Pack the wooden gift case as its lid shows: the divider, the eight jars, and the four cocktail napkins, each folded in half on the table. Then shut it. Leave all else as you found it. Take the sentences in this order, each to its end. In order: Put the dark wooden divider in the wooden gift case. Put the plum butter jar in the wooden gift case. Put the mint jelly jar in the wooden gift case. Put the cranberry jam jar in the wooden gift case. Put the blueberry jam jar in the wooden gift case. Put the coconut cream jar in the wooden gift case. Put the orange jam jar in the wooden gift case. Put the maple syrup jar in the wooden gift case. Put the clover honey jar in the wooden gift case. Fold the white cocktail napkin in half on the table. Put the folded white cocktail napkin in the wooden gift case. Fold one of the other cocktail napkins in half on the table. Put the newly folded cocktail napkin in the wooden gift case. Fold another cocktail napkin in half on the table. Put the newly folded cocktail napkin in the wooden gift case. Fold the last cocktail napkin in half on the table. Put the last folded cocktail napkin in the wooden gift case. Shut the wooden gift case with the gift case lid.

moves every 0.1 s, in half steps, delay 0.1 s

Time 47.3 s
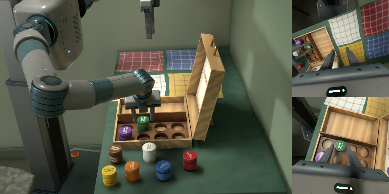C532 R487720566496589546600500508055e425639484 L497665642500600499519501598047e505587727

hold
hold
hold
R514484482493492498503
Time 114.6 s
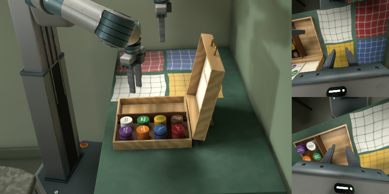C532 R477710608501600500543500590045e472610530 L510680665500600500501500600040e528580741

R455510593500472500500 L490554515500500500500
R457510593500472500500e564532596 L490554515
R455510591500472500496 L490554515
R455510591500472500500 L490554515
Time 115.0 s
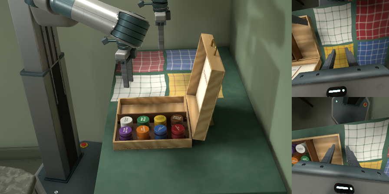C532 R470712624500600500526500597045e483617545 L509690667500600500500500600040e529586741

R455510591500472500500 L490554515
R455510591500472500500 L489554513
R457512591500474500500 L490556515
R466520595502482499500 L489558520
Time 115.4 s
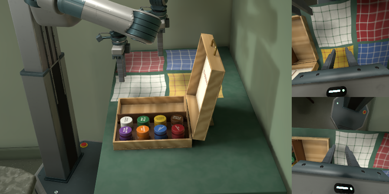C532 R462714640500600499509501600041e493623565 L507700670500600500501500600040e529594741

R477528596 L490562524
R486534597 L492564525e496544509
R488536599 L493566527e496544514
R488538599500500500500 L493564527e495540512
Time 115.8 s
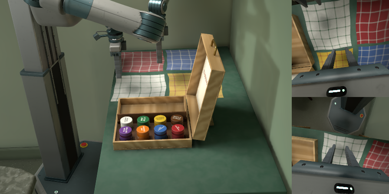C532 R458718657500600500501500600041e496632585 L506711674500600500501500600040e529602743

R488538599 L491564527e491552521
R486536599 L491564525e486566531
R487536595 L493564527e481572536
R491536571 L494556524
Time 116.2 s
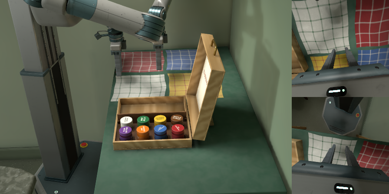C532 R456725674500600499501501600041e495639603 L505723678500600500501500600040e528611747

R494538545 L496546522
R499538525 L499538519
R499534517e485530506 L499534517
R499522511e487526499 L497522511
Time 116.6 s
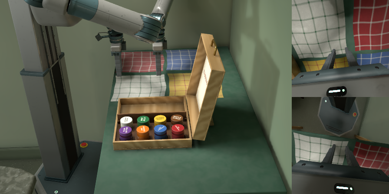C532 R455732685500600499501501600041e493645613 L504732683500600500501500600040e525620751

L498510507
hold
hold
R498500499
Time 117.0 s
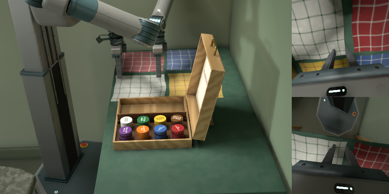C532 R455735686500600500501500600041e491648613 L504735684500600500501500600040e524622752

hold
hold
L498498499
R497500497 L497498497
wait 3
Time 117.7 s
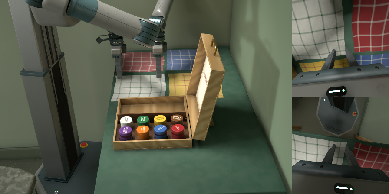C532 R455736686500600500501500600041e491648613 L504735684500600500501500600040e524622752

hold
R499502496 L499504496
R498506494 L498508494
R498510492 L500510492
R498510492 L498510492
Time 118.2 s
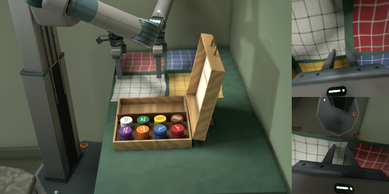C532 R455736685500600500501500600041e491648612 L505736684500600500500500600040e524622752

R498508494 L498508494
R499506496 L497508497
R498506499 L498506499
R498506499 L498504499
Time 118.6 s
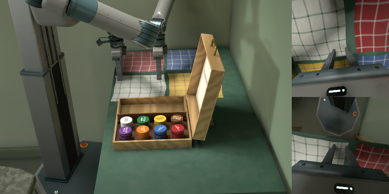C532 R455738685500600500501500600041e490649611 L505738683500600500501500600040e524624751

L498502501
hold
R498502499500500500497
hold
hold
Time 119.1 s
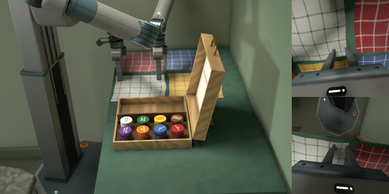C532 R455739685500600500501500600038e490650611 L504738683500600500501500600040e524624751

hold
hold
R498502499500500500497 L498502499500500500496
R498502499500500500504 L498504499500500500491
L499504498
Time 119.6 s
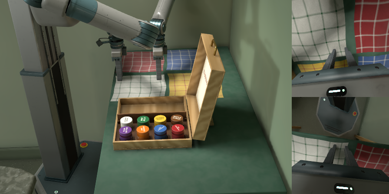C532 R455739685500600500501500600032e490650611 L504738683500600500501500600031e524624751

R499504498500500500506 L499504498500500500497
hold
R499504498500500500507 L498504499500500500497
hold
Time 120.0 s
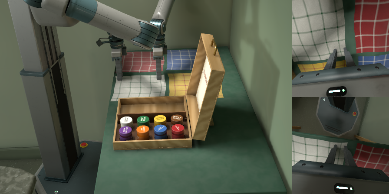C532 R455739685500600500501500600026e490650611 L505738683500600500501500600026e524624750

R499504498500500500505 L498504501500500500495
hold
R499504496500500500506 L498504501500500500496
hold
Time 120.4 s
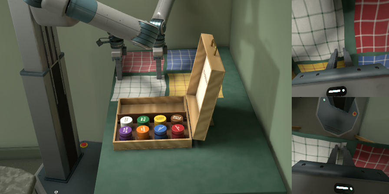C532 R455739685500600500501500600018e490650611 L505738683500600500501500600019e524624750

R499504496500500500507 L498504499500500500497
hold
R499504498500500500505 L498504499500500500495
hold
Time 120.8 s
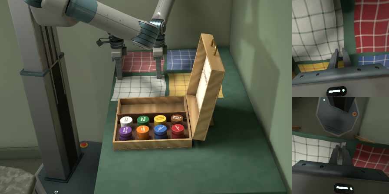C532 R455739685500600500501500600011e490650611 L505738683500600500501500600012e524624750

R498504499499500498504 L498504499500500500496
hold
R498504499500500500490
L498504501498500501495
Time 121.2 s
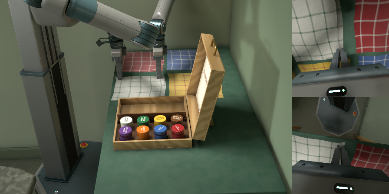C532 R455739684500600500501500600002e490650611 L505738683500600500501500600006e524624750

hold
hold
hold
hold
hold
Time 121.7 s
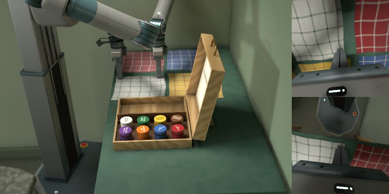C532 R455739684500600500501500600002e490650611 L505738683500600499501501600002e524624751

R498488499 L498488499
R499472496 L499472496e507478494
R499460490 L499458490
R498458484 L498456484
R495460476 L496458478
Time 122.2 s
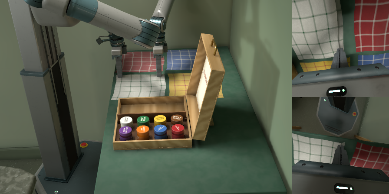C532 R455735684500600500501500600002e491648610 L505735682500600499501501600002e525621751

R497464474 L497462474
R497468468 L497466468
R498470463 L498470463
R497472459 L497474459
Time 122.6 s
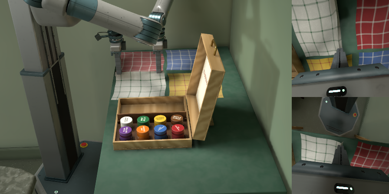C532 R455729680500600500501500600002e493644607 L505728678500600499501501600002e526618748

R498476457 L498476455
R497480453 L497480453e510490454
R499484451 L497484451
R498490449 L498488449
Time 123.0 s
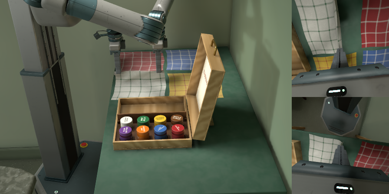C532 R455724673500600500501500600002e495640600 L504724671500600500501500600002e528616741

R498494447 L498492447
R496498447 L498496447
R498502447 L498502447
R496506447 L498506447
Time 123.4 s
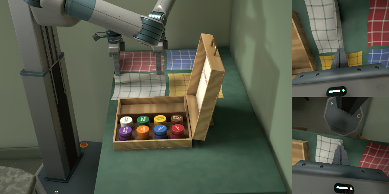C532 R455723664500600500501500600002e495638591 L504723662500600500501500600002e529616733

R498510449 L498508447e501508446
R497514451 L497512451
R497518453 L497516453
R496520457 L496520457
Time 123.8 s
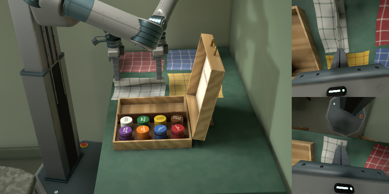C532 R455725655500600500501500600002e493638582 L505724653500600500501500600002e529618724

R497522459 L497522461
R499526465 L499526465
R498528469 L498528469
R497530476 L497530476
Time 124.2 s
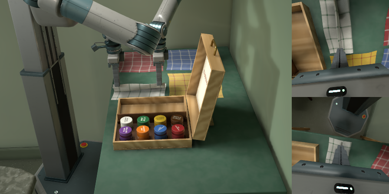C532 R455729647500600500501500600002e491639574 L504728646500600500501500600002e529622717

R498530480 L499530482
R498530486 L498530486
R499530490 L498530492
R498522494 L499520496
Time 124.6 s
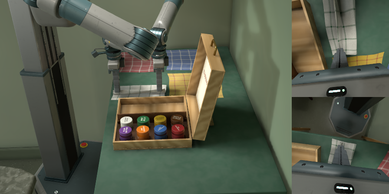C532 R455734643500600500501500600002e488641570 L504734642499600500501500600002e527626713

R498510499
hold
hold
hold
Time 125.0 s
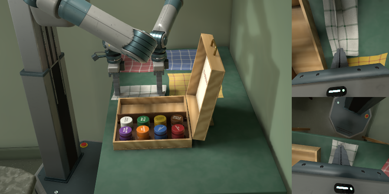C532 R455737643500600500501500600002e487643570 L504737641500600499501501600002e526628712

hold
R499498502
R499498504
hold
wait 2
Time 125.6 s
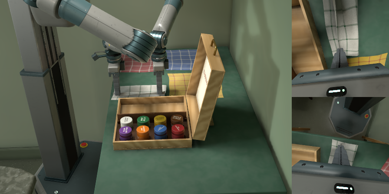C532 R455737643500600500501500600002e487643570 L504737641500600499501501600002e526628712

R498498494499500498510 L499500496500500500510
R499498490500500500518 L497500490500500500518
R498498486 L498500486e498498480
R498498486500500500510 L498498484500500500510
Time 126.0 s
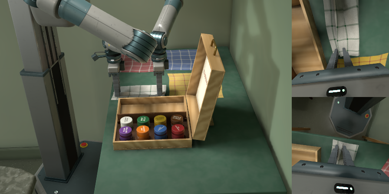C532 R455737642500600500501500600020e487643569 L504737640500600500501500600020e526629712

R498500484 L500498484
R498500484 L498498486
hold
hold
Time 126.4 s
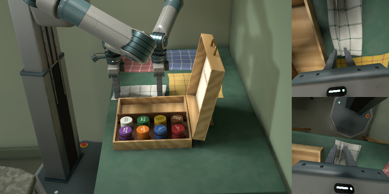C532 R455737639500600500501500600030e486642567 L504737637500600500501500600030e526628709

hold
L498498501
hold
R498498501
R498496499 L498496499
R499492496 L499492496
R498490494 L498490494
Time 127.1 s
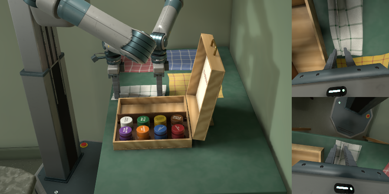C532 R455737639500600500501500600030e486642566 L504737637500600500501500600030e526628708

R498488494 L498488494
R498490494 L498488494
R498488494 L498488494
R498482492 L498482494
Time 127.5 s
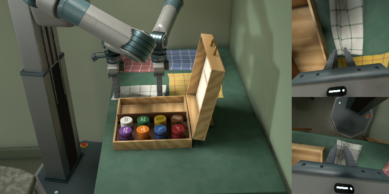C532 R455735638500600500501500600030e486641565 L504735636500600500501500600030e526627708

R498474492 L498474492
R498470494 L498468492
R498470494 L498468494
R497478497 L497478497
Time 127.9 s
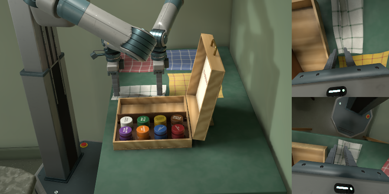C532 R455731636500600500501500600030e487638563 L504731634500600500501500600030e527625707

hold
L498496501
hold
hold
hold
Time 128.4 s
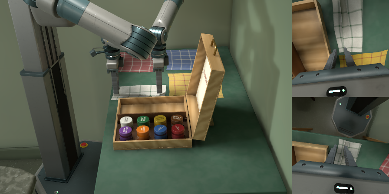C532 R455729636500600500501500600030e487636563 L504729634500600500501500600030e527624707

hold
L499500502
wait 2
R500506515508500500491 L497504518508500500491
R501510527515500500482 L494510531516500500482
R501516535521500500500 L493514541523500500500
R504516536523500500495 L493516543523500500495e495500474
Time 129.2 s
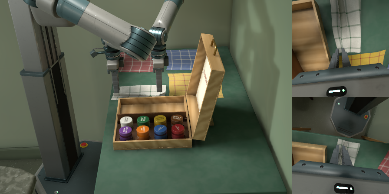C532 R455730638500600504501496600012e486637561 L504730636500600504501496600012e527624706

R502516537523500500500 L491516544523500500500
R501514535522500498495 L493514541520500498495
R501514525516500498500 L494514531516500500500
R500516515e492508492 L497514518
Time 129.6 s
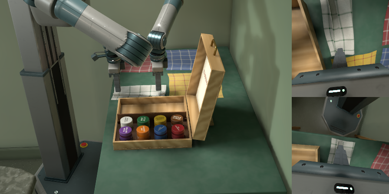C532 R456733644500599517501483599000e482641557 L503733644500599517501483599000e526624702

R500516506 L498516509
R499516504 L499516504
R497516505 L499516504
R499514502 L499514502
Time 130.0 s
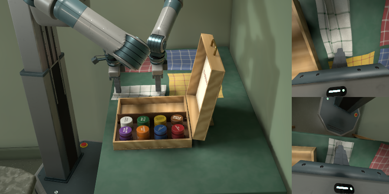C532 R456736646500598521501479598000e481643556 L503736646500598521501479598000e525626701

R497510497e491508490 L497510497
R499504490e484508480 L497504488
R498500484e477510471 L498500484
R499500482e477508469 L499500482
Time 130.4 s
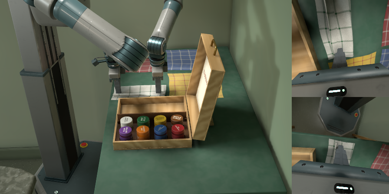C532 R456738646500598521501479598000e479645556 L503738646500598521501479598000e525627700

R499500482e482502472 L499500482
R499500482e487496477 L497500482
R498500484e490494480 L497500482
R498500484 L498500484
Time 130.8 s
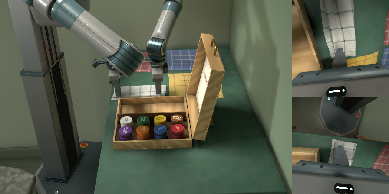C532 R456738642500598521501479598000e476645551 L503738642500598521501479598000e524628698

R499500488 L499500488
hold
hold
hold
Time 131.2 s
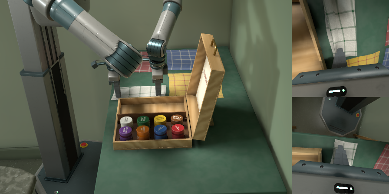C532 R456738640500598521501479598000e474645548 L503738640500598521501479598000e523628696

hold
hold
R499484502500500500510 L499486502498500499510
R498472509498500501518 L498472509498500499518
R499472525492500500500 L501472525492500500500
